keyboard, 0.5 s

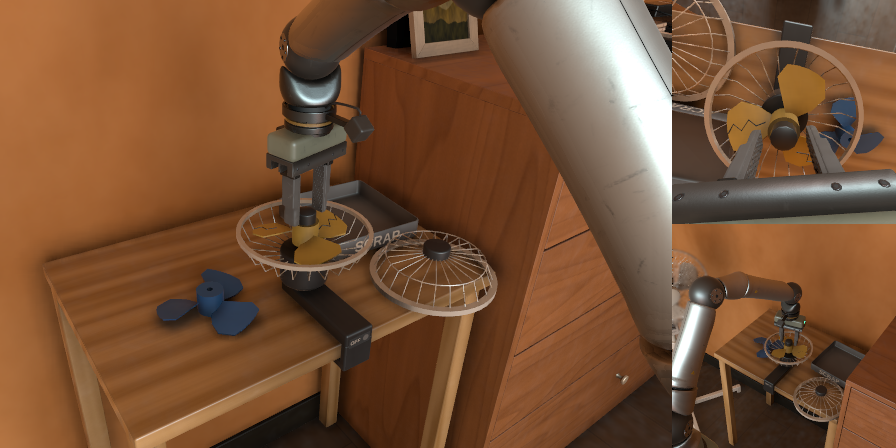R -21 376 704, 0 100 0, -62 0 -78, 48. Camera 521, 3 49 87, 100 -6 0

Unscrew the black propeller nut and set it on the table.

> f3 q6 x48
